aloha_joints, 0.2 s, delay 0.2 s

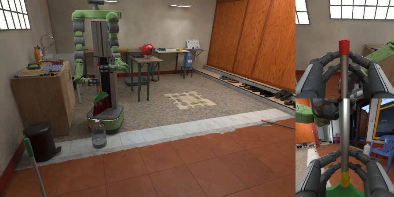R joints -16 24 2 26 130 -82 -19, 500 154 832, 18 98 -1, 98 -18 1, 15, tips 18 -15 146, 18 16 146, -18 15 146, -18 -16 146. L joints 32 -8 29 66 130 -120 36, 502 164 977, 42 -91 0, -91 -42 -1, 13, tips 19 13 146, 18 -16 145, -18 -15 146, -18 14 146. Torso joints 761. Base. Camera 2040 806 1347, -92 -9 -39, -11 99 2
[0.554, -0.146, 0.498, 1.149, 2.275, -2.088, 0.632, 0.10, 0.019, 0.013, 0.146, 0.018, -0.016, 0.145, -0.018, -0.015, 0.146, -0.018, 0.014, 0.146, -0.274, 0.413, 0.026, 0.452, 2.275, -1.436, -0.334, 0.12, 0.018, -0.015, 0.146, 0.018, 0.016, 0.146, -0.018, 0.015, 0.146, -0.018, -0.016, 0.146, 0.761, 0.000, 0.000, 0.000]

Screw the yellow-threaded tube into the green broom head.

[0.554, -0.148, 0.499, 1.151, 2.276, -2.090, 0.635, 0.00, 0.018, -0.012, 0.132, 0.018, 0.017, 0.126, -0.018, 0.021, 0.125, -0.018, -0.021, 0.125, -0.275, 0.418, 0.022, 0.449, 2.279, -1.439, -0.338, 0.13, 0.018, -0.017, 0.146, 0.018, 0.017, 0.146, -0.018, 0.016, 0.146, -0.018, -0.017, 0.146, 0.761, 0.000, 0.000, 0.000]
